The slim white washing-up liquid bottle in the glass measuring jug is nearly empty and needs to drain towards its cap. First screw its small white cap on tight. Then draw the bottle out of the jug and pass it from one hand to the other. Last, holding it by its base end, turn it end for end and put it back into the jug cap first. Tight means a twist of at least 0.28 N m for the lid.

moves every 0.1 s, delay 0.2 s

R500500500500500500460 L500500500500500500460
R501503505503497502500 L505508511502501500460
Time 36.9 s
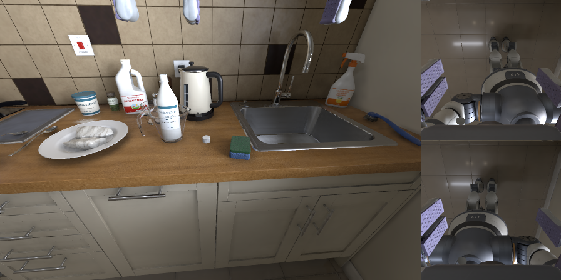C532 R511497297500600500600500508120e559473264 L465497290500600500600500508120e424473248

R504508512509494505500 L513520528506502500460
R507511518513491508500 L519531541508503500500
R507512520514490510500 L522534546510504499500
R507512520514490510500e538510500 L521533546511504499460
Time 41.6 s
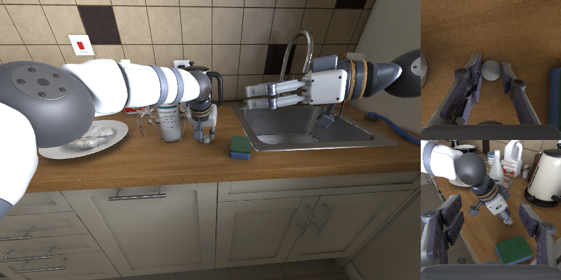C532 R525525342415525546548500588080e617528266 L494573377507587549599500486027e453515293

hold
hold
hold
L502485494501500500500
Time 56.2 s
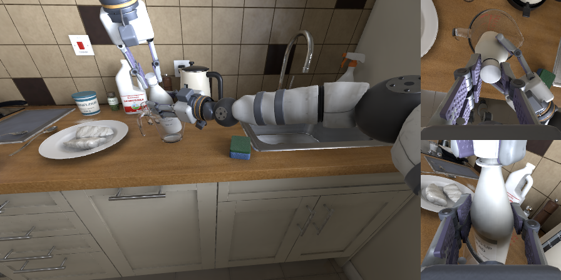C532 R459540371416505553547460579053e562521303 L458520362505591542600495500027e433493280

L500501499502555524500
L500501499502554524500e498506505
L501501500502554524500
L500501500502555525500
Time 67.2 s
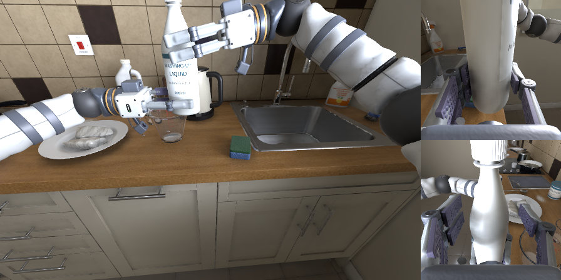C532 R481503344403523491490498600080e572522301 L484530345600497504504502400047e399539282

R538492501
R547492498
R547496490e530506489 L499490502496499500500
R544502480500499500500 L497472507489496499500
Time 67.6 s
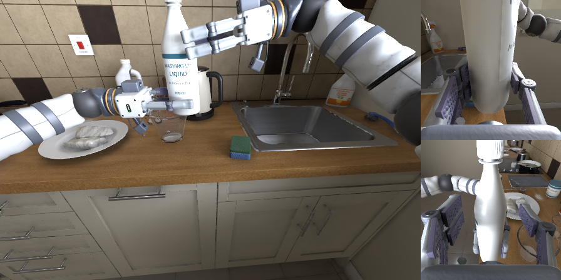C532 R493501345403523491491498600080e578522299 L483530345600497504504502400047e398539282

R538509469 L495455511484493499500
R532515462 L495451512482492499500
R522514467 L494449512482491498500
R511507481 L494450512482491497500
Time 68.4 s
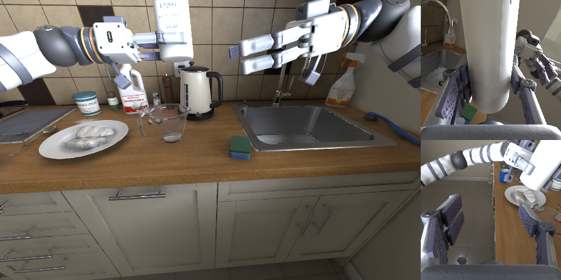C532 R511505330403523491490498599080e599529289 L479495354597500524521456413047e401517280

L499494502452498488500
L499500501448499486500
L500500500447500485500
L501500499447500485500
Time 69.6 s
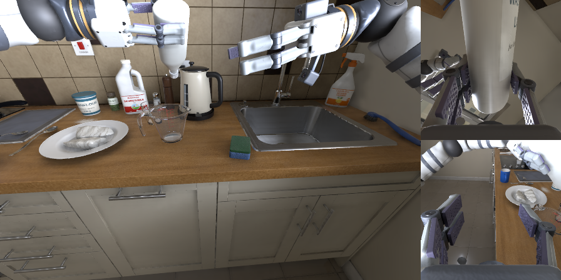C532 R511505330403523491490498599080e599529289 L478492356596499529479431569047e405505276

L491509518488489494500
L491508517487490494500
L491509517487490494500
L491510518487490494500
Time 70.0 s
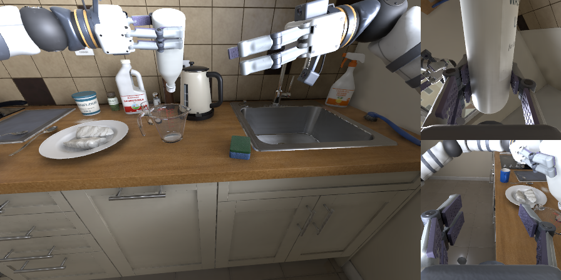C532 R511505330403523491490498599080e599529289 L475496363591497542463447577047e403506275

L491509518487490494500
L491508517487490494500
L493507513490492496500
L496504507495495498500
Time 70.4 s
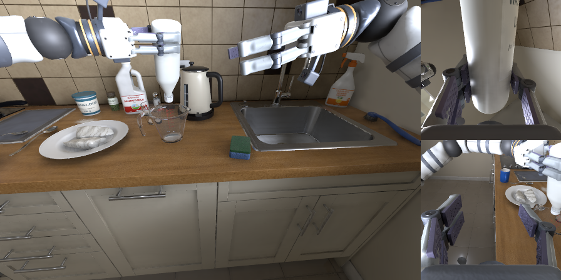C532 R511505330403523491490498599080e599529289 L471500371584499555448467579047e403506275

hold
hold
L500499500500500500500
hold
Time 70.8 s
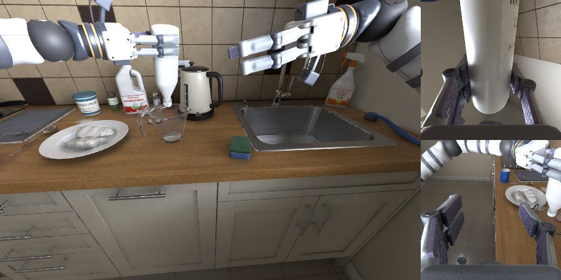C532 R511505330403523491490498599080e599529289 L470500372582500557445470578047e403505275

L501503500
L501520500499501500500
L500539500
L499552500e485532506
L499552500
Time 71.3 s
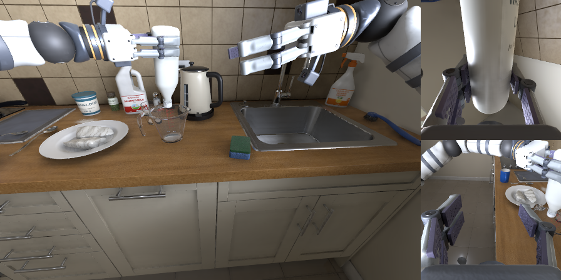C532 R511505330403523491490498599080e599529289 L470505372582500557446470579047e401509276

L500546500
L501538500
L501529500
L500521499
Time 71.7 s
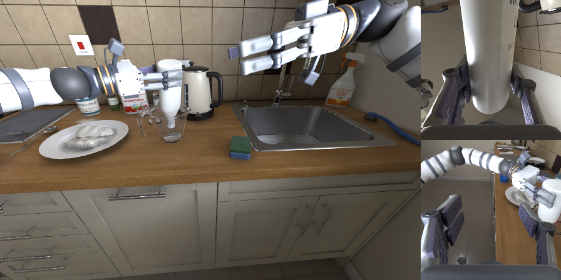C532 R511505330403523491490498599080e599529289 L470524372582500557446470579047e397520277

L500511499
hold
L500500500
hold
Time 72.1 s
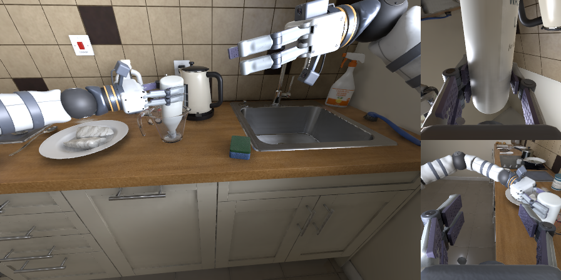C532 R511505330403523491490498599080e599529289 L470531372583500556446471579047e396524278

hold
L500500500499500500529
hold
L500500500
hold
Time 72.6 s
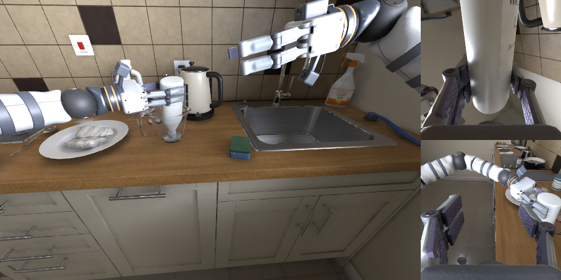C532 R511505330403523491490498599080e599529289 L470531372583501556446471579047e396523278

hold
hold
hold
hold
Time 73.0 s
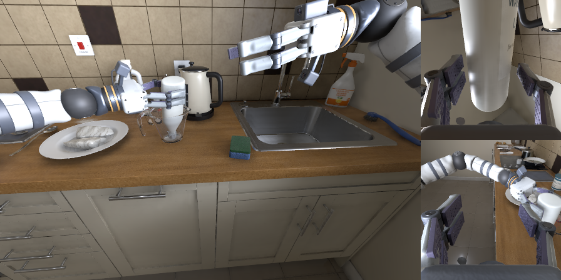C532 R511505330403523491490498599080e599529289 L470531372583501556446471579076e396523278

L492500495
L478500486
L465498474
L460496464
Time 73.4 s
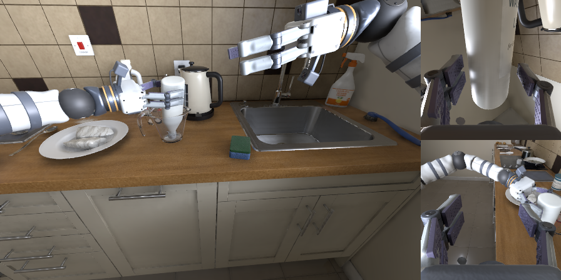C532 R511505330403523490490498599080e599529289 L465531368582501557446471579076e394523275

L462493457
L466490453
L476491460
L488494477
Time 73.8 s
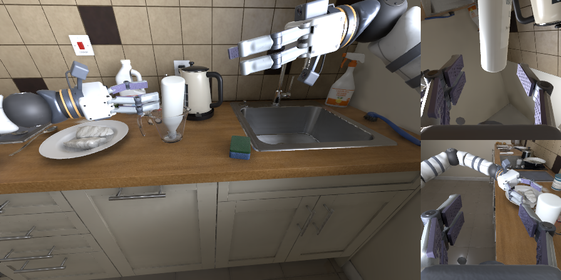C532 R511505330403523490490498599080e599529289 L451528352582500557445471579076e381522258

hold
hold
hold
L500500499
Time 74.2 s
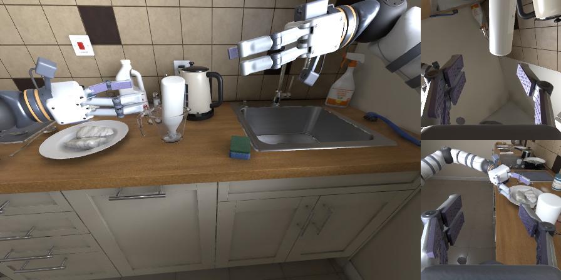C532 R511506330403523490490498599080e599529289 L449527349582501557446471579076e378522253

hold
hold
hold
hold
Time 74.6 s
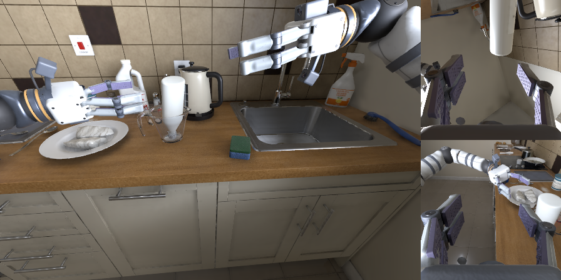C532 R511505330403523491490498599080e599529289 L449527348583501556446471579076e378522253

hold
hold
hold
hold
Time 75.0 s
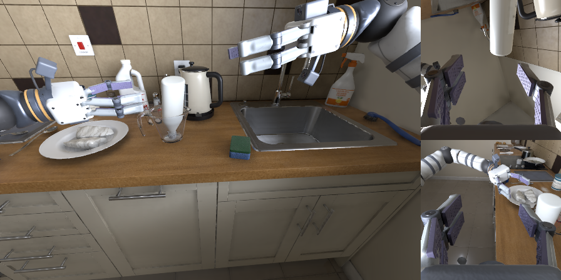C532 R511505330403523491490498599080e599529289 L449527348583501556446471579076e378522253

hold
hold
hold
hold
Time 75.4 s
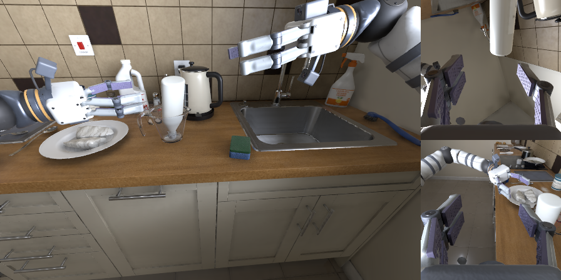C532 R511505330403523491490498599080e599529289 L449527348583501556446471579076e378522253

done
